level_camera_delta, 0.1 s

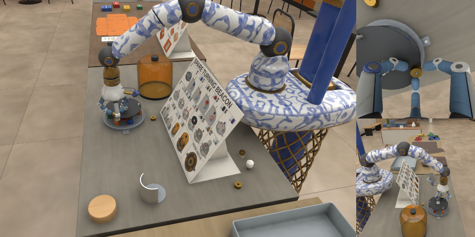R -226 659 885, 0 100 0, -66 0 -75, 35, tips 0 -25 132, 22 13 133, -22 13 132. Base. Camera 722, 2 60 80, 100 -4 0

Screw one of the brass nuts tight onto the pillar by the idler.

R500499500500445500501t500500499i501501500m500500500 B500500500
